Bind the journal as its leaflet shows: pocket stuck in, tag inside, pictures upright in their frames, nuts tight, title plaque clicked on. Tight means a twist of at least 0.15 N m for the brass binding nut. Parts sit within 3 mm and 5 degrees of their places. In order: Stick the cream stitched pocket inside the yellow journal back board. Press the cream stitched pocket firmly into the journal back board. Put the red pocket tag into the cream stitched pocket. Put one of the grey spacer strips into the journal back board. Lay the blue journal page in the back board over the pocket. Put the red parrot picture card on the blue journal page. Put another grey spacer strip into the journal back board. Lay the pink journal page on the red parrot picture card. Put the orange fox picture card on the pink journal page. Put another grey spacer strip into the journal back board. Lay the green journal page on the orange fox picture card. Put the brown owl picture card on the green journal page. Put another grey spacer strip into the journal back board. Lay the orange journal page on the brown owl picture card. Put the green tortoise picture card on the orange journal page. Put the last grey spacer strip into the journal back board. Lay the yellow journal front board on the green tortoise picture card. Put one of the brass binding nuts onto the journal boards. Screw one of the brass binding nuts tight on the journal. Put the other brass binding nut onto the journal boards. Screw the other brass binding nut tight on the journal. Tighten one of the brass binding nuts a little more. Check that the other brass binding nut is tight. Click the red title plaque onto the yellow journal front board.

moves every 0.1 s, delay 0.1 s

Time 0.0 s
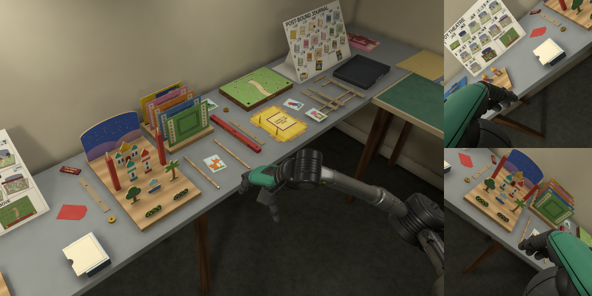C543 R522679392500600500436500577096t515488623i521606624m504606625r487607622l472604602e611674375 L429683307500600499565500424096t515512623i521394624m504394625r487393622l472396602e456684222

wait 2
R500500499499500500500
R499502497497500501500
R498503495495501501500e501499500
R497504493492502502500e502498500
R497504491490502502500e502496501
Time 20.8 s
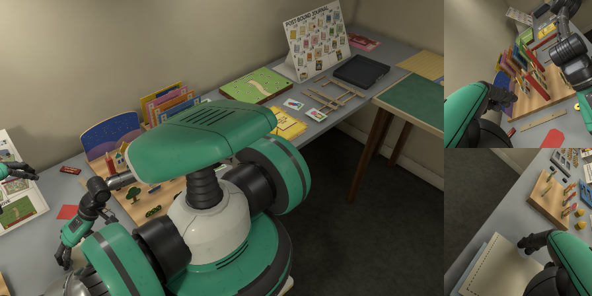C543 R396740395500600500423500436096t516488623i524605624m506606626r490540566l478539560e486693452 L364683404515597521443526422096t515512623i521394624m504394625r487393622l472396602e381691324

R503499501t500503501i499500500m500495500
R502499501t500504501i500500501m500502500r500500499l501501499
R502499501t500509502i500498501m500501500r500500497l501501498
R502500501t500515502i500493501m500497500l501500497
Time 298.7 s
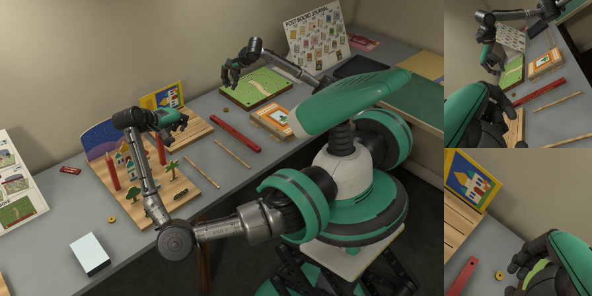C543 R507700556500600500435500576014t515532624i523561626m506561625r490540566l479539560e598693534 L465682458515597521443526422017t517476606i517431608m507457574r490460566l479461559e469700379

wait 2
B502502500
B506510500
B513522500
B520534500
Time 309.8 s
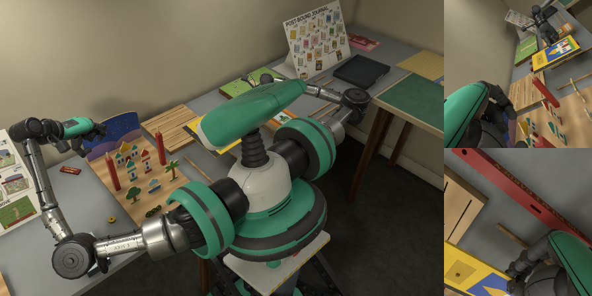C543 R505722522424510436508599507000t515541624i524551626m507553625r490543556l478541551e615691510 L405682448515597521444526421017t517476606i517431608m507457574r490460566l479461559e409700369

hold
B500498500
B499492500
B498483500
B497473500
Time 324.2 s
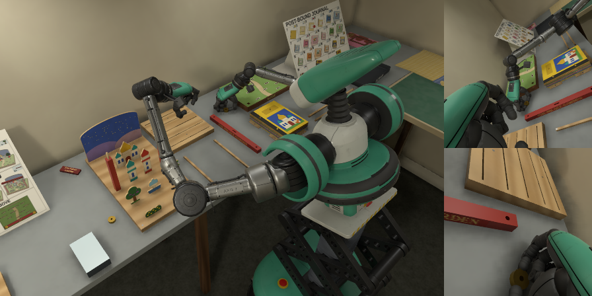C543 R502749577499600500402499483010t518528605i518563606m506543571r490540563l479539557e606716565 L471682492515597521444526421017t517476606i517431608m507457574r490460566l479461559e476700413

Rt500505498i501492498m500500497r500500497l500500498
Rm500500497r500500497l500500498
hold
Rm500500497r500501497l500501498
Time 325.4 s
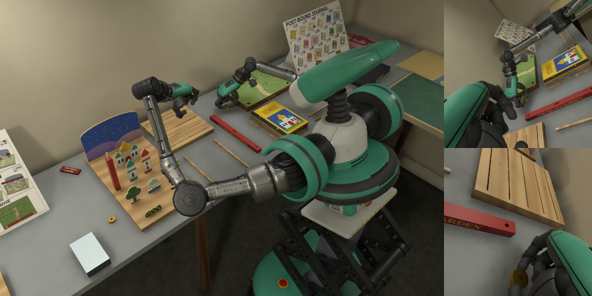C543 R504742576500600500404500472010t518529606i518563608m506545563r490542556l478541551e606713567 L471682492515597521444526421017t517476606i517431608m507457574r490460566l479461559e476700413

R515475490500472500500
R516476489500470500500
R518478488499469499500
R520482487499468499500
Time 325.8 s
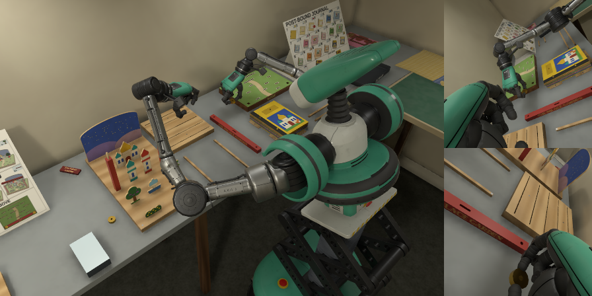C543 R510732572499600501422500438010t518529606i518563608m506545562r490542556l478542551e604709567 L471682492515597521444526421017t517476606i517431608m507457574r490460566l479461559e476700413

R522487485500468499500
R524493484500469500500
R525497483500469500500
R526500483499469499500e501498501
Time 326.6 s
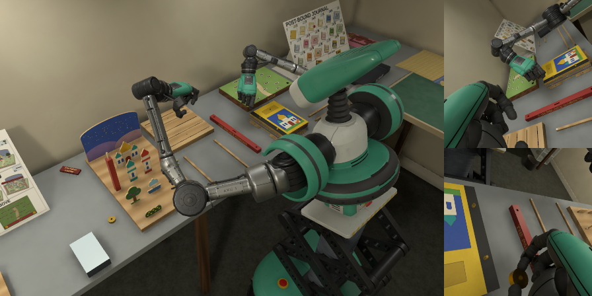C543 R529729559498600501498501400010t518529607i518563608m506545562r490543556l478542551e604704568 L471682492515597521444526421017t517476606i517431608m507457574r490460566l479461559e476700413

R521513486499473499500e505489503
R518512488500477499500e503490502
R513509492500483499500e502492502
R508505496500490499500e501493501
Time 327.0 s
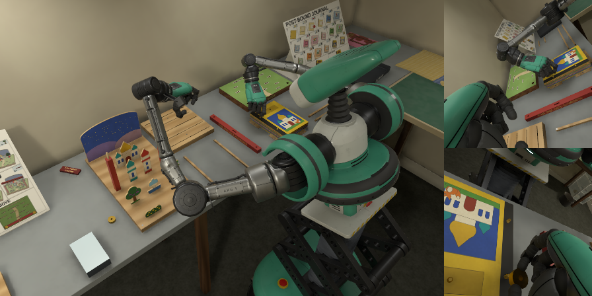C543 R537734554499600501533501406010t518529607i518563608m506545562r490543556l478542551e606699570 L471682492515597521444526421017t517476606i517431608m507457574r490460566l479461559e476700413

R503502498e500496501
R501500499500499500500e500497500
hold
hold
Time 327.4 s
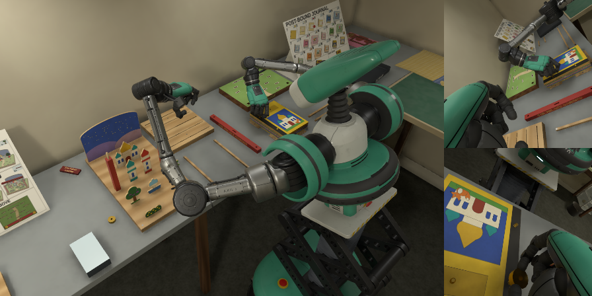C543 R538736553499600500538501408010t518529607i518563608m506545562r490543556l478542551e606697570 L471682492515597521444525421017t517476606i517431608m507457574r490460566l479461559e476700413

hold
hold
R500502500498500499500
R500505500496500499500e498499500
R499507500496500499500e498497500
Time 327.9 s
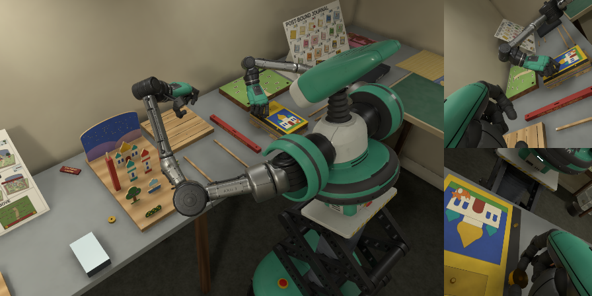C543 R538736553500600500538500408010t518529607i518563608m506545562r490543556l478542551e606697570 L471682492515597521444526421017t517476606i517431608m507457574r490460566l479461559e476700413

R499506500497500499500e498497500
R500505500e499499500
R500505500
R500504500
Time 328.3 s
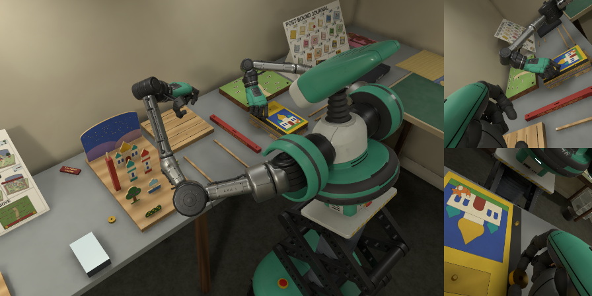C543 R538738553501600495538495408010t518529607i518563608m506545562r490543556l478542551e605697570 L471682492515597521444525421017t517476606i517431608m507457574r490460566l479461559e476700413

R500503499
hold
hold
R500502499503508500500i501491495
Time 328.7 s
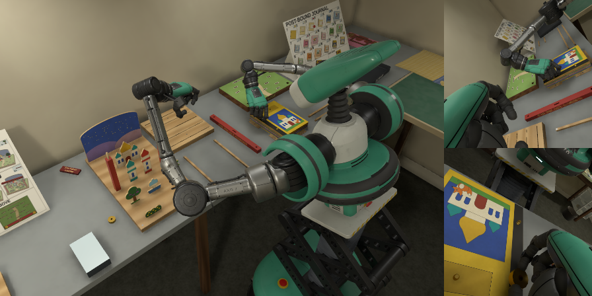C543 R538739553501600495538495408010t518529606i518563608m506545562r490543556l478542551e606697570 L471682492515597521444525421017t517476606i517431608m507457574r490460566l479461559e476700413

R500502499505518500500
R500502500504534500500
R499502500502547500500e542501510
R499501501501555500500
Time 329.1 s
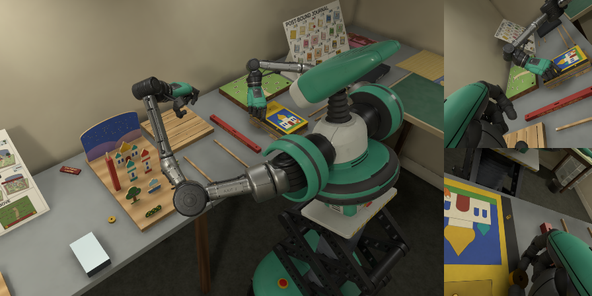C543 R538739553500600500507500400010t518529607i518563607m506545562r490543556l478542551e612697572 L471682492515597521444526421017t517476606i517431608m507457574r490460566l479461559e476700413

R499501501500557500500
R500501501500558500500e552496502
R500501501500558501500
R500501501500556501500
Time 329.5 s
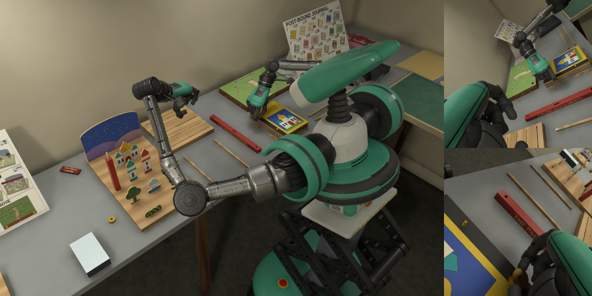C543 R538739554501600500434501425010t518529607i518563607m506545562r490543556l478542551e631697574 L471682492515597521444526421017t517476606i517431608m507457574r490460566l479461559e476700413

R500501501500553501500e530489497
R500501501500551500500
R500501500500551500500
R500501500500551500500e498503501
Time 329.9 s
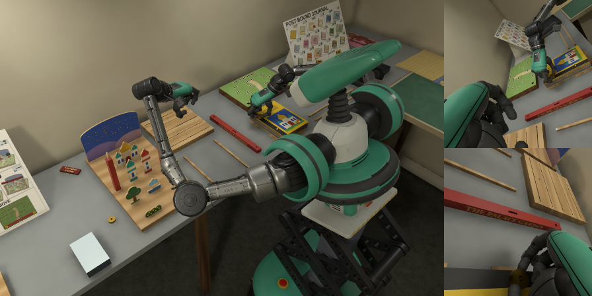C543 R538740554501600500401501488010t518529607i518563607m506545562r490543556l478542551e644692573 L471682492515597521444526421017t517476606i517431608m507457574r490460566l479461559e476700413

R500501500501553500500
R500501500501555500500
R500501500501556500500
R500501500501552500500e455496502
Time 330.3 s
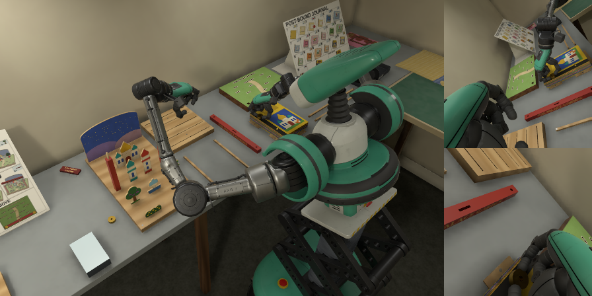C543 R538740554500600499414501550010t518529607i518563607m506545562r490543556l478542551e639693574 L471682492515597521444525421017t517476606i517431608m507457574r490460566l479461559e476700413

R500500500501544500500
R500500500501530499500
R500500500500515499500
R500500500500505499500
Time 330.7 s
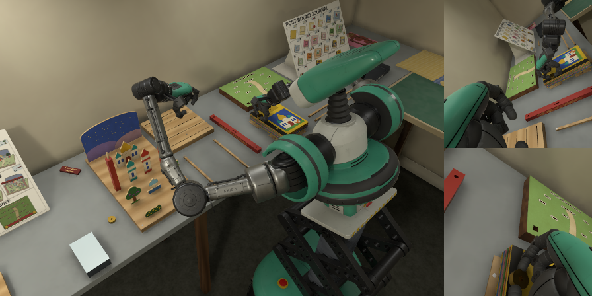C543 R538740554500600500460500592010t517529607i518563607m506545562r490543556l478542551e624693574 L471682492515597521444525421017t517476606i517431608m507457574r490460566l479461559e476700413

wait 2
Rt500503499i501495498
R500500500500499500500t500501500i500499500
R500499500500493500500t500499500i500501500e507496501
R500500500500483500500t500498500i500502500
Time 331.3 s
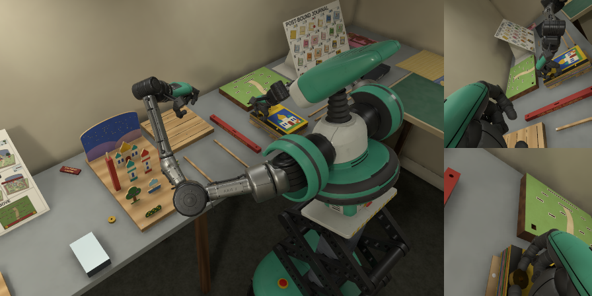C543 R538740554500600500461500592010t517529607i518563607m506545562r490543556l478542551e622693574 L471682492515597521444526421017t517476606i517431608m507457574r490460566l479461559e476700413

R500500501499465500500t500497500i500502499
R500500500499449500500t500497501i500503500e549500500
R501499500499442500500t499494501i499506500m500499504r500498502l500499501
R500499500500443501500t499496499m500499506r500497504l501498505e538496496
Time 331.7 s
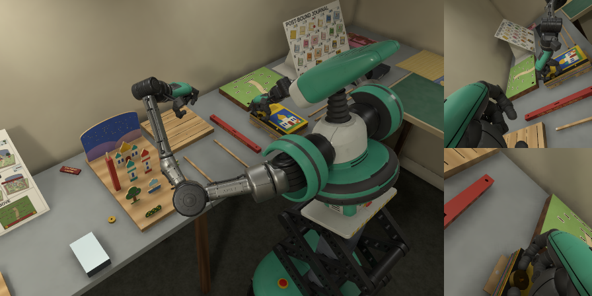C543 R538740554501600499426501567015t518526607i518566607m506545562r490543556l478542551e634692575 L471682492515597521444526421017t517476606i517431608m507457574r490460566l479461559e476700413

R499500500499446501500t499498498m500500506r500498506l500499504
R499500500499448501500t500501499m500500506l500499503
R500499500499449501500m500500505r500500502l500500502
R500499501499449501500m500499504r500500502
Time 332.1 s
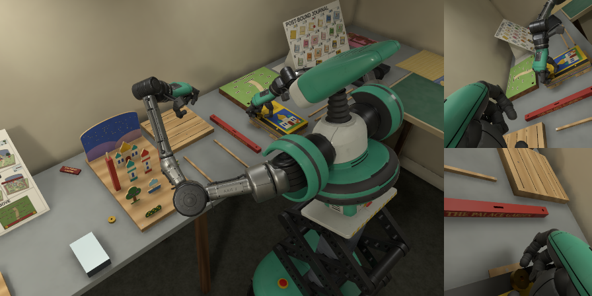C543 R538740554502600500400502497020t517522606i517571607m506544570r490540562l478540555e644692573 L471682492515597521444526421017t517476606i517431608m507457574r490460566l479461559e476700413

R500499500498448501500m500499503r500500502l500500502e477507503
R499499499498444500500r500500502
R499499499499440500500r500500502l500500502
R499500498499437500500r500500502e446507498
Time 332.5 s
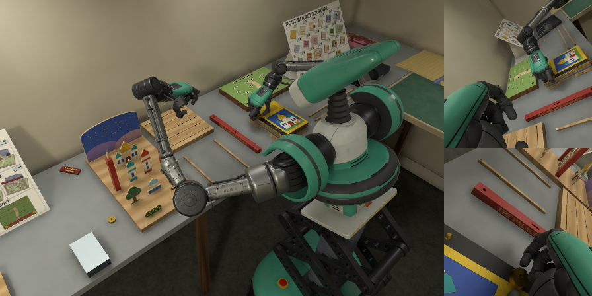C543 R538740554500600501428501431019t517523607i517571607m506543574r490540564l478540557e636695574 L471682492515597521444525421017t517476606i517431608m507457574r490460566l479461559e476700414

R500500498499437500500l501500501e443499494
R500498498499446499500l501499501
R500499499500457499500e460494492
R501501499500474499500
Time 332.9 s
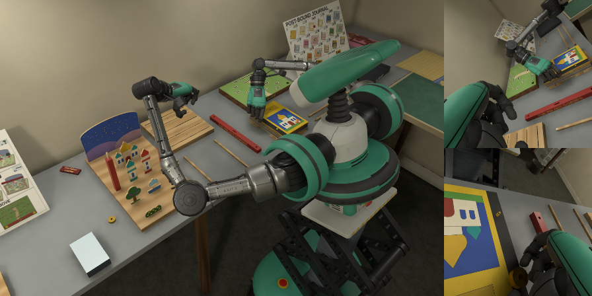C543 R538739554499600500503500400019t517523607i517571607m506543574r490540566l479539559e615696573 L471682492515597521444525421017t517476606i517431608m507457574r490460566l479461559e476700413

R501503500500489499500
R501503500
hold
hold
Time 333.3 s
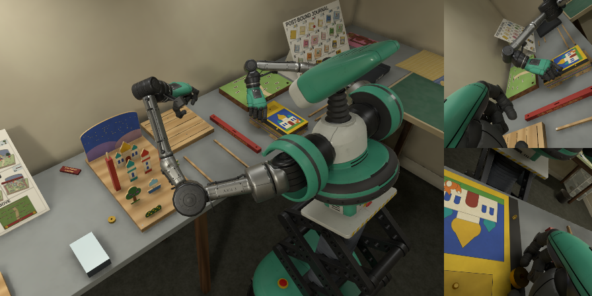C543 R538740554500600499526499403019t517523607i517571607m506543574r490540566l479539559e609695571 L471682492515597521444525421017t517476606i517431608m507457574r490460566l479461559e476700414

hold
R499498499t500502500i500499501
R499496498t501505500i501496501
hold
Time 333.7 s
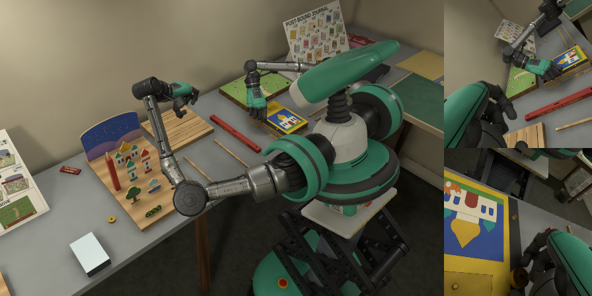C543 R538740553500600499526499403018t517524607i517570608m506543574r490540566l479539559e609695571 L471683492515597521444526421017t517476606i517431608m507457574r490460566l479461559e476700413

R500499498500501500500i500495500
R500500499500508500500t500501500i500495500
R500500500500519500500t499498499i500499499
R500500500501537500500t500502498i501497498m500500498r500500499l500500499e533500507
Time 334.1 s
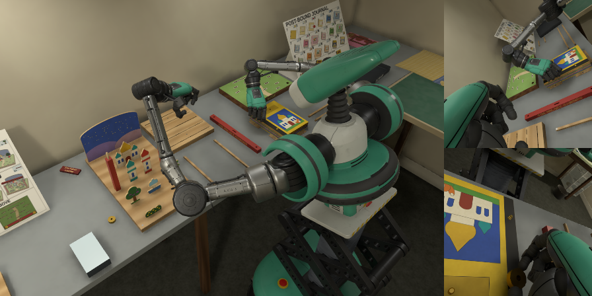C543 R537740553500600499518499402012t517527607i518564608m506543574r490540566l479539559e610695572 L471682492515597521444526421017t517476606i517431608m507457574r490460566l479461559e476700414

R501500500501552500500t500506498i501495497m500500497r500500497l500500497
R501499501500560500500t501507498i501494497m500500497l501500497e556496507
R502499500500562501500t502508498i501493498m500500497r500500497
R501499499500560501500t502508497m500500497r500500497l501501498
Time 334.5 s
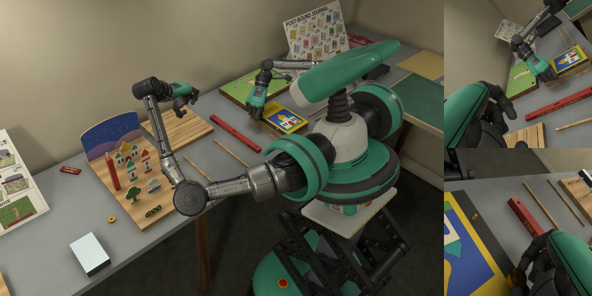C543 R537740554501600500449501414010t516528606i518562606m506543571r490540563l479539557e626695574 L471682492515597521444526421017t517476606i517431608m507457574r490460566l479461559e476700413

R501499499500556501500m500500497l500500498e540488497
R501500498500553500500i501493497m500500497r500500497l500500498
R500500497501550500500m500500497r500500497l500500498
R500500497501549500500
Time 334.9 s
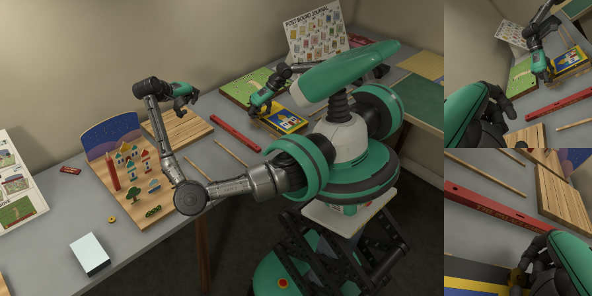C543 R538739554501600500403501474009t516529607i518562607m506543567r491540560l479539554e642690574 L471682492515597521444525421017t517476606i517431608m507457574r490460566l479461559e476700413

R500500496501550501500m500500497r500501498l500501498
R499500496501551501500
R498500496501555500500
R498499497501559500500m500501499r499501499l500501499
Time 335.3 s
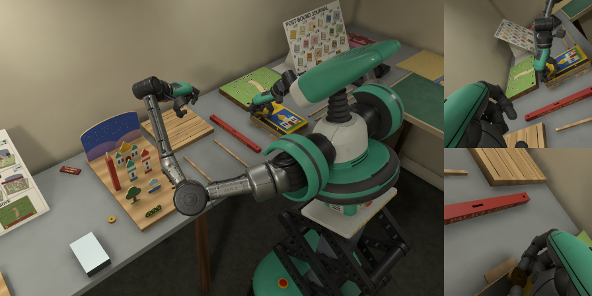C543 R539740554500600499409500542009t515529607i518563607m506543564r491541558l479540552e642688574 L471682492515597521444525421017t517476606i517431608m507457574r490460566l479461559e476700413

R498499497501554500500
R497499497501544500500e453497498
R497499498501527499500i502491496m500501499r500501499l500501499
R497499498501512499500
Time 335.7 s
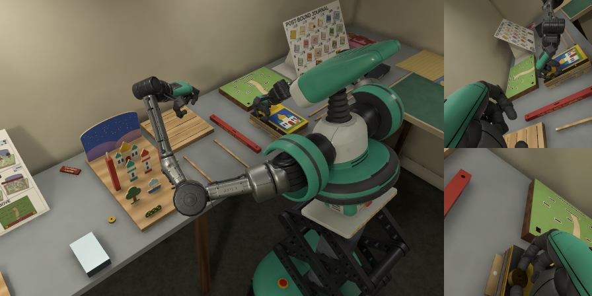C543 R539740554499600499457501590009t515529606i518563607m506544563r490541557l478541551e626688574 L471682492515597521444525421017t517476606i517431608m507457574r490460566l479461559e476700413

hold
hold
Rt503506498i501492497r500501500
R497498499500498499500t501503499i500496499
R497499499500492499500t500499500i500501500r500499500
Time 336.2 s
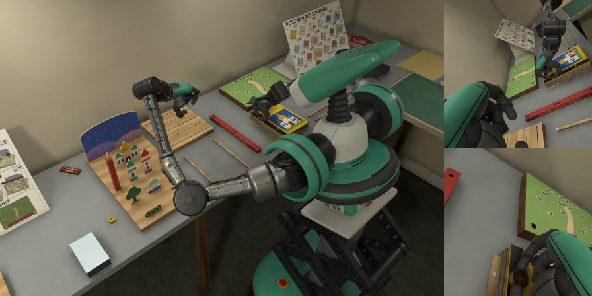C543 R539740554500600499462501592010t516530606i518563608m506545563r490542556l478542550e622688574 L471682492515597521444525421017t517476606i517431608m507457574r490460566l479461559e476700413

R498500500501483500500r500499500
R499500500500465500500t500498500i500502500
R500500501500449500500t500497500i500502500e547501500
R501500501499443500500t499495501i499504500
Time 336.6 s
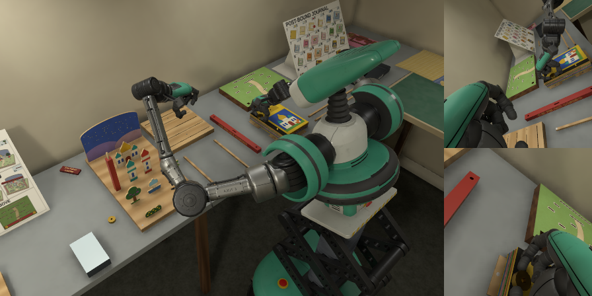C543 R538740553500600499440501580012t516528607i518565608m506545563r490542556l478542550e628688575 L471683492515597521444526421017t517476606i517431608m507457574r490460566l479461559e476700413

R501499501500443501500t500494500i499506500m500499505r500500503l501498502e538498496
R500499501499446501500m500498507r500499503l501498505
R499499501499449501500t501499499m500499508r500499507l500499504
R499499500499451501500m500500506l500499506
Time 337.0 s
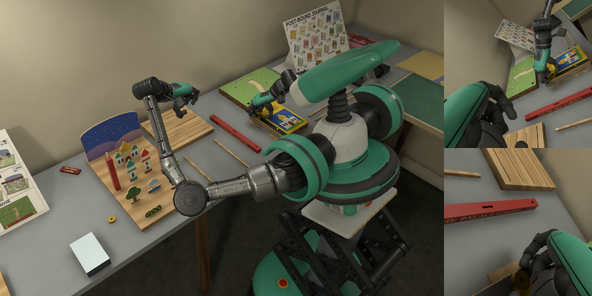C543 R538740553501600500401501515020t515522607i517571608m506544567r490541558l479540553e643688574 L471682492515597521444526421017t517476606i517431608m507457574r490460566l479461559e476700413

R499499500499451501500m500500504e489504502
R499499500499450501500t501501500m500500503r500500502l501499504
R499500500499446500500r500500502e468507503
R500500499499441500500l500500501
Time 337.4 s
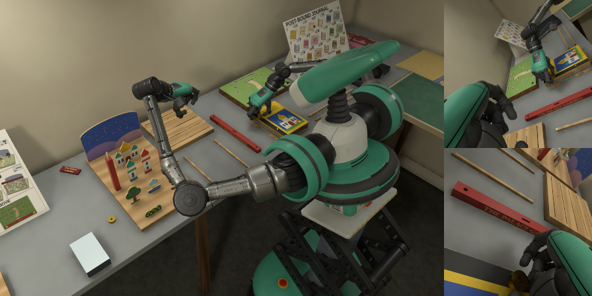C543 R538739554500600501414501449020t516522606i517571608m506543573r490541564l479539559e640690574 L471682492515597521444525421017t517476606i517431608m507457574r490460566l479461559e476700414

R500499498499438500500r500500501
R500500498499437499500e443504495
R500499499499444499500
R500498499499455499500
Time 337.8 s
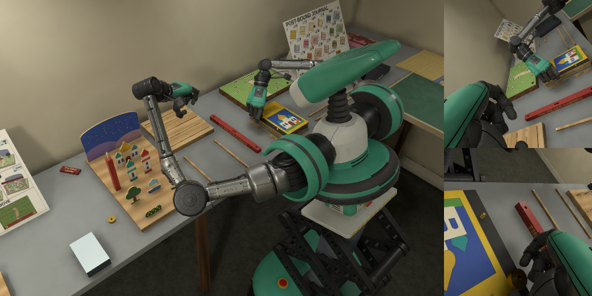C543 R538740553499600500481500402019t517523606i517571608m506543574r490540565l479539560e621694574 L471682492515597521444525421017t517476606i517431608m507457574r490460566l479461559e476700413

R501499499500471499500
R500499500501486499500
hold
hold
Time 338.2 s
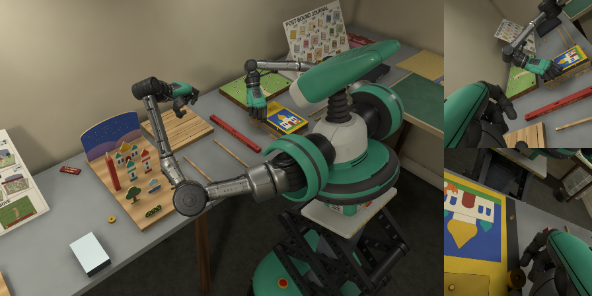C543 R537739553500600499525499403019t517523606i517571608m506543574r490540565l479539560e609694571 L471682492515597521444525421017t517476606i517431608m507457574r490460566l479461559e476700413

R501500500i500499500
R502499500t500505500i500495500
R503499501
R503499501i501495500
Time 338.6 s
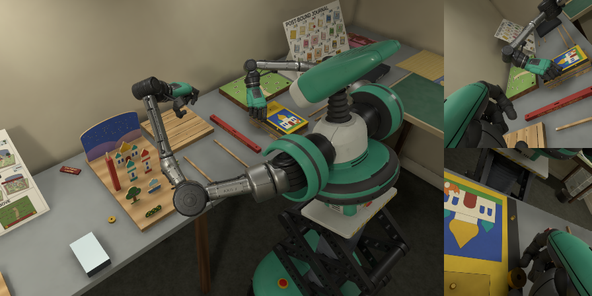C543 R538739553500600500526500403016t517525607i517568608m506543574r490540565l479539560e609694571 L471682492515597521444526421017t517476606i517431608m507457574r490460566l479461559e476700413

R502500501500501500500i501495500
R500501500500508500500i501495500e507498502
R500500500500519500500t501502500i500499500
R500500501500537500500t500500499i500498498
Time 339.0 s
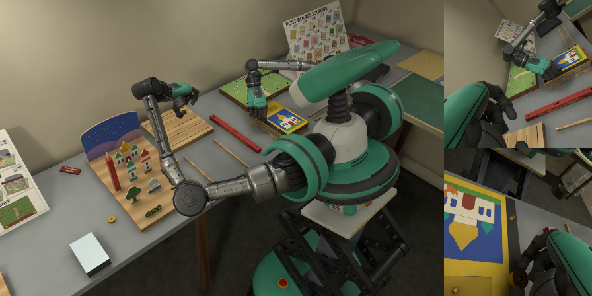C543 R538739553500600500519500402011t517528607i518564609m506543574r490540565l479539560e611693572 L471682492515597521444526421017t517476606i517431608m507457574r490460566l479461559e476700413

R501500501500552500500t501503498i501495497m500500498r500500498l500500498e548499508
R501500501500561500500t501506497i501491496m500500497r500500497l501500497
R501499501500562501500t501507498m500500497e555491502
R501500500500559501500t501507497i502490496m500500497r500500497l501501497
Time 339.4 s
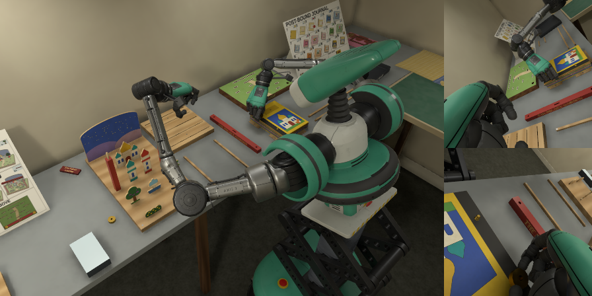C543 R538740554501600500449501414010t517529606i518564608m506544572r490540563l479539557e627693574 L471682492515597521444526421017t517476606i517431608m507457574r490460566l479461559e476700413

R501500500500555501500i502490496m500500497r500500497
R501500500500551500500m500500497l500500498
R501500499501549500500m500500497r500500497l500500498
R501500499501549500500
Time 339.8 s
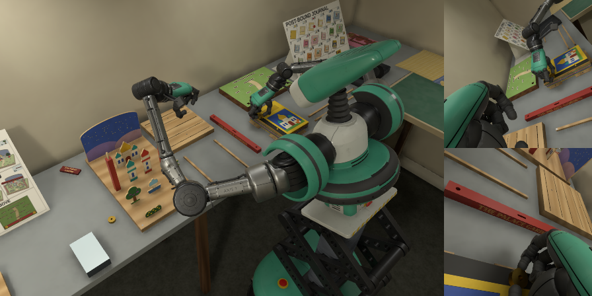C543 R538739554501600499404501472010t518529606i518564608m506544568r491540560l479540555e643689574 L471682492515597521444526421017t517476606i517431608m507457574r490460566l479461559e476700413

R501500499501550500500t500507497m500500497r499501497l500501498
R501500499501551500500
R500500499501555500500m500500497l500501498
R500500499501559500500e456494504
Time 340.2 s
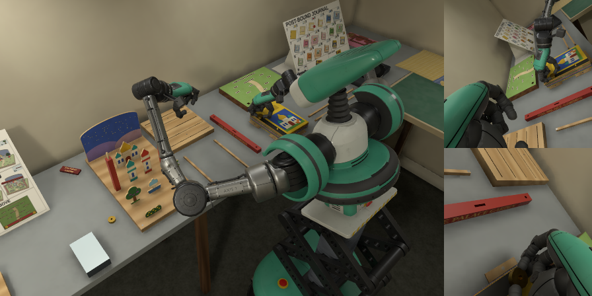C543 R539740554501600499408501540010t517529606i518564608m506544565r490541557l478541552e643686573 L471682492515597521444525421017t517476606i517431608m507457574r490460566l479461559e476700413

R500499499501555500500m500501498r500501499l500501499
R500499499501545500500
R500499499501529499500
R500499500501514499500
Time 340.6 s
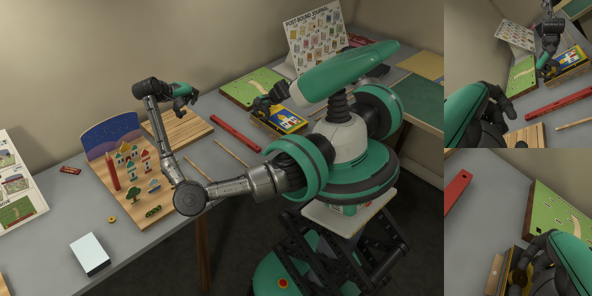C543 R539740554499600499456501590010t517529607i518564608m506545563r490542556l478542551e627685574 L471683492515597521444525421017t517476606i517431608m507457574r490460566l479461559e476700413

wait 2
Rt500504498i501493497r500501499
Rt500502499i501496498
Rt500501500i500499500r499500500
R500498500500498500500t500499500i500501500r500499500e502496500
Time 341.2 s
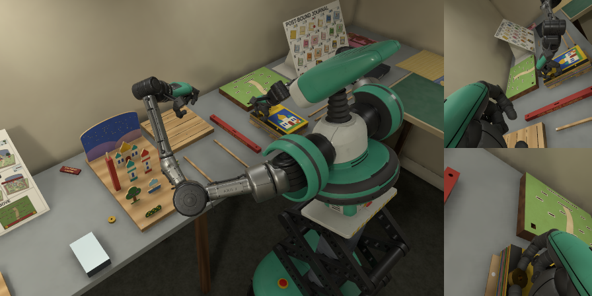C543 R539740554500600500462500592010t517529607i518564608m506545563r490543556l478542551e622685574 L471682492515597521444526421017t517476606i517431608m507457574r490460566l479461559e476700413

R500499500500492500500t500498500e507496500
R500500500500482500500t500498500i500502500
R500501500499463500500t500497500i500503500
R500501500499448500500t499495500i499507499m500499502r500499502l500499501e549504500
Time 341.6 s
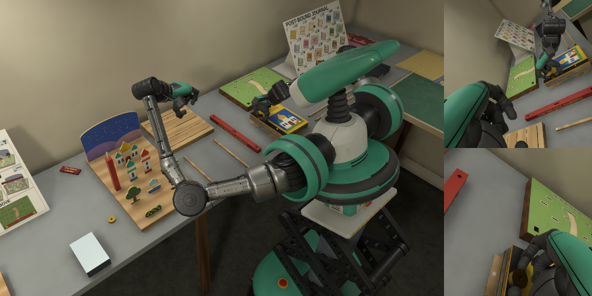C543 R539739554500600500451500587013t517527607i518565609m506545563r490542556l478542551e625684574 L471682492515597521444526421017t517476606i517431608m507457574r490460566l479461559e476700413

R501500500499443500500t499497499i499505499m500499506r500499506l501498503
R500499500500445501500m500498507r500500505l501498506e536499496
R500500500499449501500m500499507r500500503
R499499500499451501500m500500506r500500502l500500502
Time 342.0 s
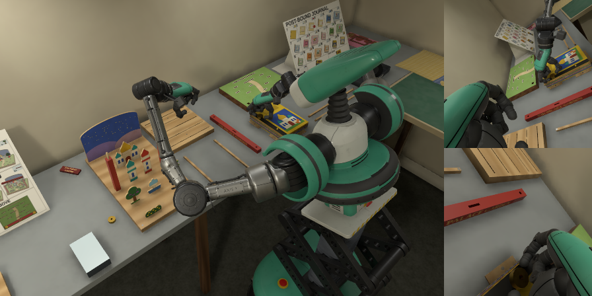C543 R539740554501600500405501532019t516523606i517571608m506543568r490541561l479540554e642685574 L471682492515597521444526421017t517476606i517431608m507457574r490460566l479461559e476700413

R500499500499453501500m500501504r500500502l500500502
R500499500499452501500r500500502e490506502
R500500499498450500500r500500502
R499499499498447500500r500500502l500500502e469508504
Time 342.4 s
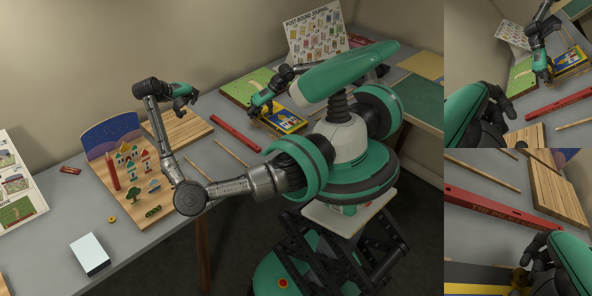C543 R539740554501600501406501466019t516523606i517571608m506543574r490541563l478539558e643687574 L471682492515597521444526421017t517476606i517431608m507457574r490460566l479461559e476700413

R499500499498442500500r500500502
R499499499499439500500e449507500
R500500498499437500500
R500499498499443500500l501500500
